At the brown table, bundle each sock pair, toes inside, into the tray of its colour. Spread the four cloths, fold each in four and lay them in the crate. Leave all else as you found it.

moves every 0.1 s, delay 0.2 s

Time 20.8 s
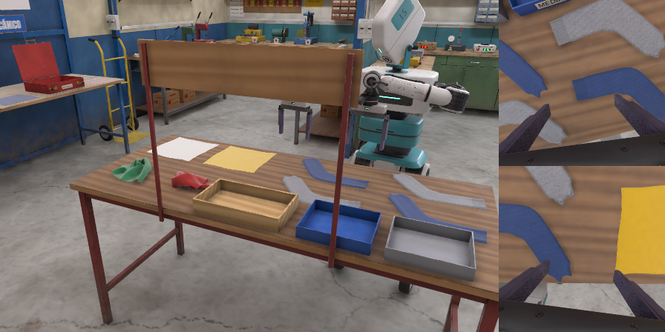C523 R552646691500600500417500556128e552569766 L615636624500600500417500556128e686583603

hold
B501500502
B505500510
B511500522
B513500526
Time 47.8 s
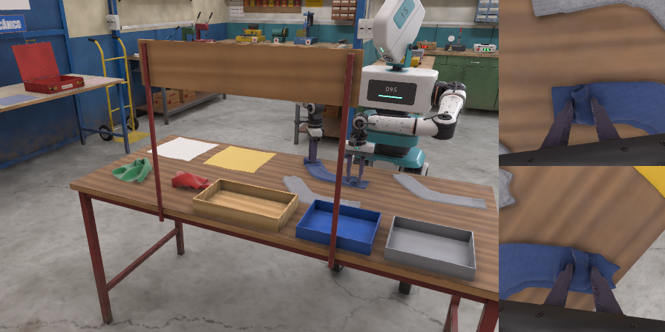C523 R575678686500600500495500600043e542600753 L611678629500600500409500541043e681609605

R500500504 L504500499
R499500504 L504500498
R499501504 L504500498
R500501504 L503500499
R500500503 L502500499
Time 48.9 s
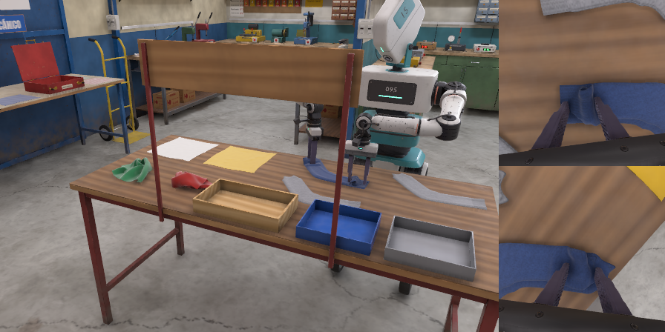C523 R575678690500600500495500600052e543599757 L613678628500600500409500541052e684609603

R500478499 L501476499
R499476497 L506474496
R498477496 L511473491
R497481494 L517478487
R497486493 L519482486
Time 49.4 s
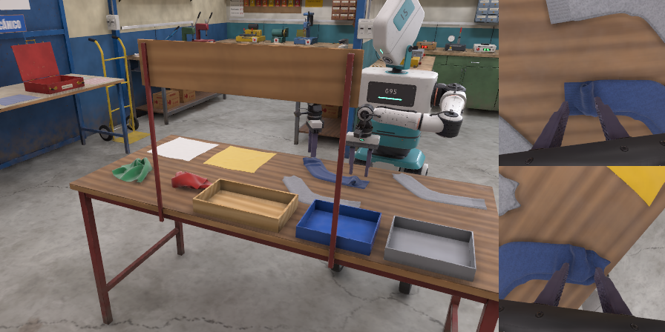C523 R574668689500600499495501600052e543598758 L614667627500600500409500541052e685605602

R498492495 L516487488
R498495496 L512492491
L507497495
hold
hold
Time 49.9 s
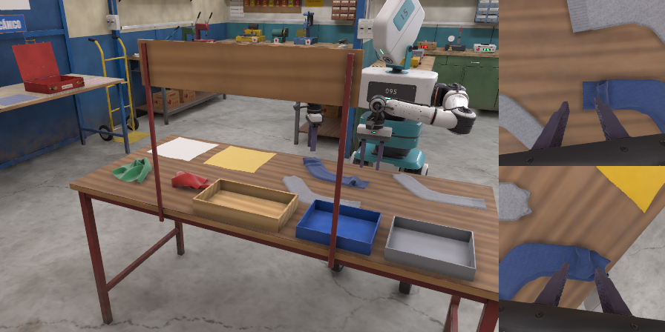C523 R573661686500600500495500600052e542598755 L623658621500600500409500541052e694601597

hold
R496500493 L496500495499500500500
R491500486501499500497 L491500489498500501497
R486501478501497500500 L486501482497500501500
R482501472500496500500 L482501476496499502500
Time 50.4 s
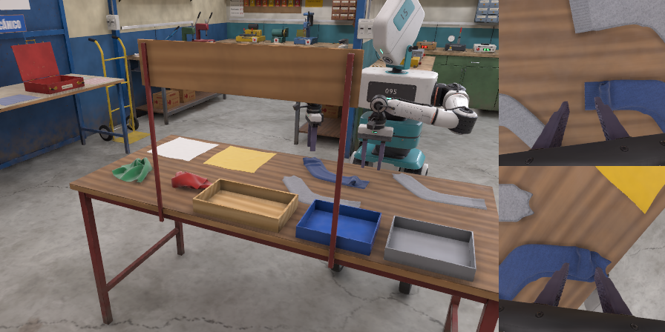C523 R572660685500600500495500600052e542598754 L623658619500600499409500541052e694601597

R479501467499496500500 L479502471494499503500e491493503
R478502463499496500497 L477503468493500503500
R478503463500496501500e497501469 L476503467493500503500
R479503464500495501500 L477504468493500503493
R480502464499495500500 L478504468493499503500
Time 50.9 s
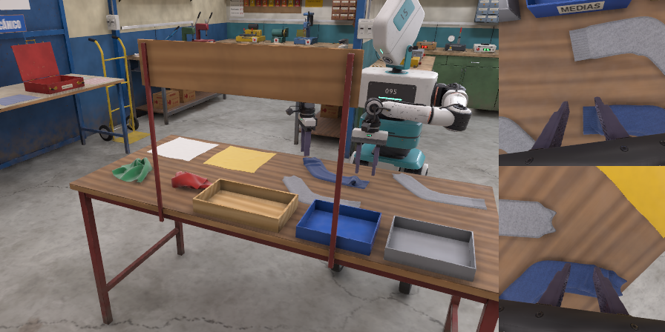C523 R562661669501600501488500599046e539601740 L612659606496600491408500540050e688599599

R481504465499495500496 L479505469493499504500
R482506467499496501500 L480508470493500503500
R485507469499497501500 L481511471495500502500
R487512472 L483515474497500502500
R489517477 L486520479
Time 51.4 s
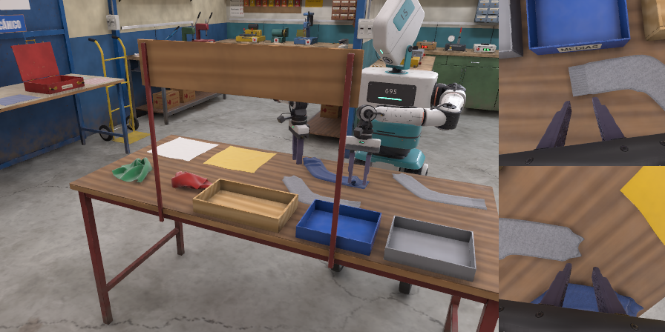C523 R551663650501600501479499598042e539602723 L600662588492597479408501539043e681599603

R492516484 L490518484
R494512490 L493513490
R497506495 L496507495
hold
hold
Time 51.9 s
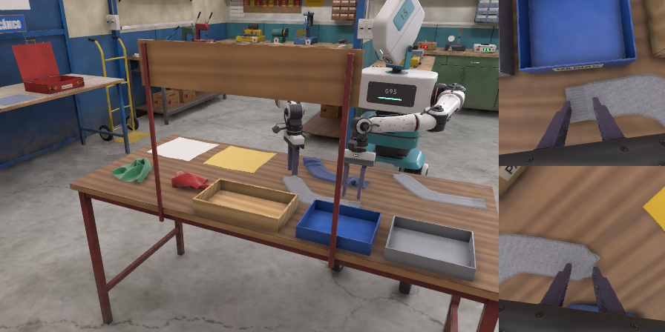C523 R545671639501600501478499598042e541605713 L593670578490597477408500539043e673603609

hold
R501502499 L500502500
R501504499 L500505500
R500507499 L500507499
R500510499 L499509499
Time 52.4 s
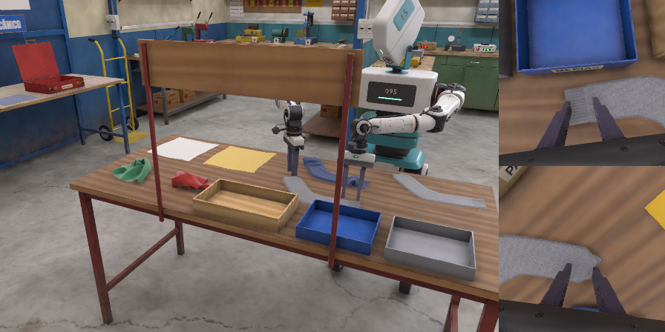C523 R545671638500600500478500598042e542606713 L593671577490597477408500539043e673603609

R501511499 L499510499
R501510499499499500500 L500509499499500500500e500500500
R500507499 L500507499
R500505500 L499504499
hold
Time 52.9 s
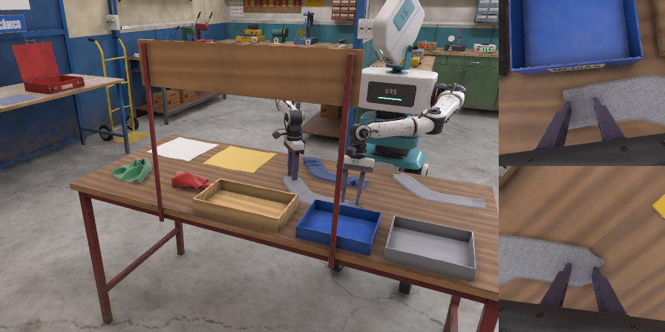C523 R546676638500600500478500597042e542608713 L593676577490597476408500539043e673605610

L500501500
R500500499
Re500496498
R500500500
hold
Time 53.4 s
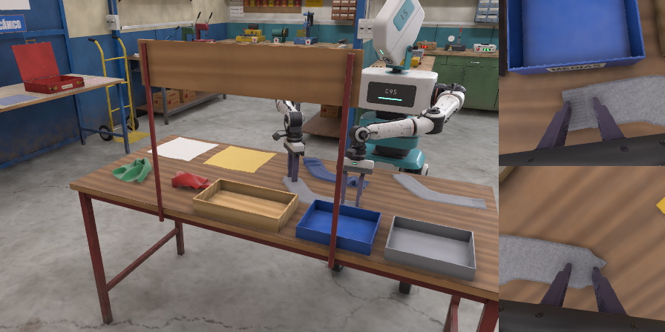C523 R546678638500600500477500597042e542608713 L593677577490597476408500539043e672606610

hold
R500501500 L500501500
R500503500 L500502500
R500503500 L500503499
R500503500 L500503499500500500497
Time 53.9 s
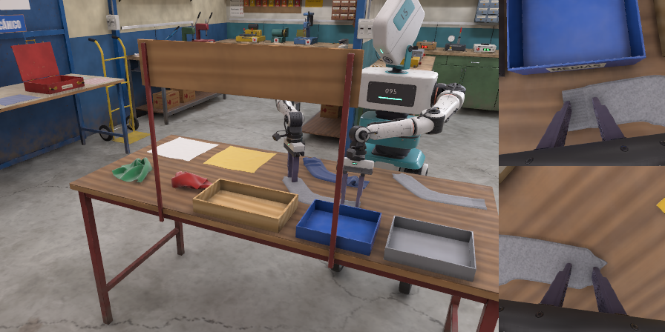C523 R546678638500600500477500597042e542607713 L593677577490597476408500539043e672605610

R500504500 L500503499500500500496
R500503500500500501492 L499503499500500500490
R500503499 L498503500
R500503497501500500490 L497504501
R501503496 L497504501
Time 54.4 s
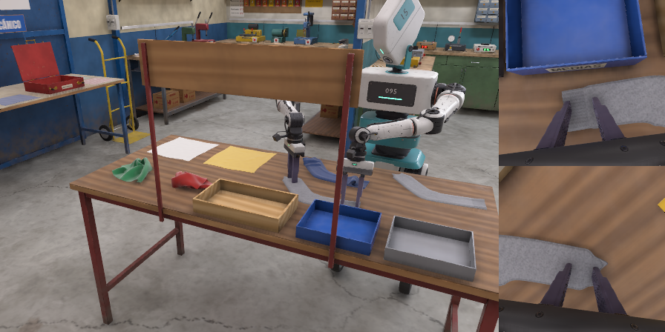C523 R546679638499600499477501597042e542608713 L593678576490596476408500539043e672606610

R501504497500500500490 L497504501
R501503497500500500490 L496504502
R500503498500500500495 L496504502500499500490
R500504497 L496504502501500500490
R500504497500500500494 L497504501501500500490
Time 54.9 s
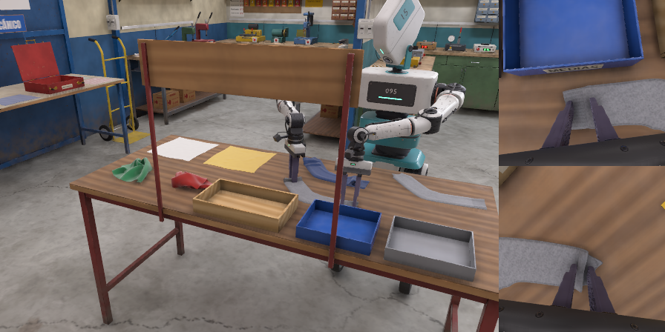C523 R546679636500600500477500597017e542608711 L591678577490596475408500539025e670606612

R501504496 L497504502500500500490
R501504497501500500495 L497504502500500500493
R501504496501500500495 L496504502500500500493
R500504497 L497505501
L498504501
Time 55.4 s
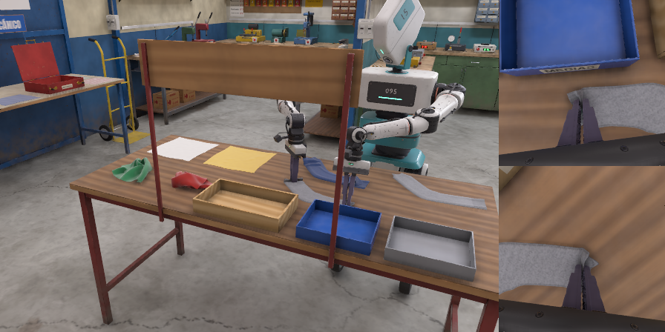C523 R547679634500600500477500597004e543608710 L589678578490596475408500539005e668606613

hold
R500503499
L499505501
hold
R500504499 L499504501
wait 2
R500503500 L499503501
R501498501 L501498502501500500500
R503490502 L503492504
R506480504 L506482504
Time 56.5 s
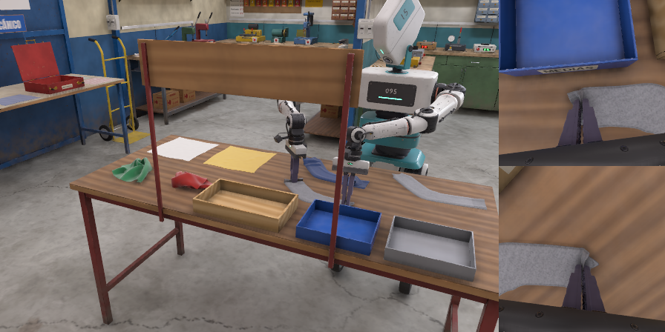C523 R547679634500600500477500597004e543608709 L589678578490596475408500539005e668606614

R509473506 L509474505501501500500
R512472506500500499500 L513473505
R516473505 L516474504
R520475502 L520476502
R524478500 L524479500
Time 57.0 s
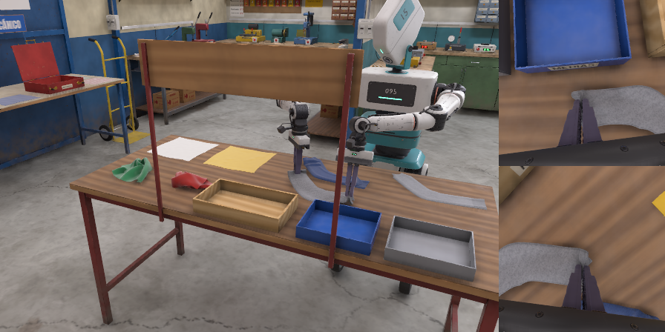C523 R551668636500600500477500597004e542605711 L593668580489597476408500540004e674602608

R529479498 L529480497e528487484
R533481496 L532481495e531487484
R535482494e506492482 L536482493
R538484492e508492479 L538484492
R540485491e510492476 L539486491
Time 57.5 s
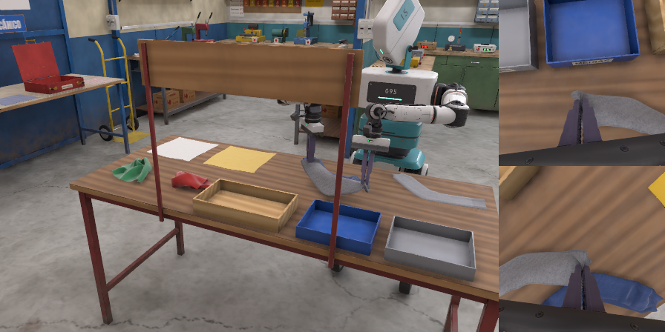C523 R565655636500600500477500597004e543601706 L607656579489597476408500540004e689595599

R541487492 L541488492
R541490492 L541490492
R541492492e513486477 L540492492e520499496
R539495494e513485478 L539496493501500499500e537500499
R537498495e514493480 L539498494
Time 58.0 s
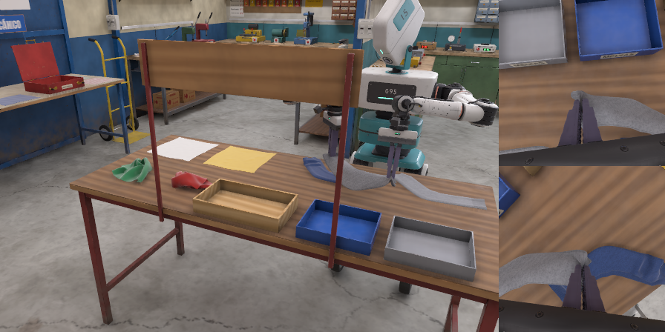C523 R587648631500600500478500597004e549597693 L629648575489597476408499540004e711593593

R538500495e516498479 L538500495501500500500
R537500496e517499479 L537501496502500499500
R537500497e518498480 L537501497502500498500
R538501497 L537501498502500498500
R537501498500501500500 L538501497502500499500
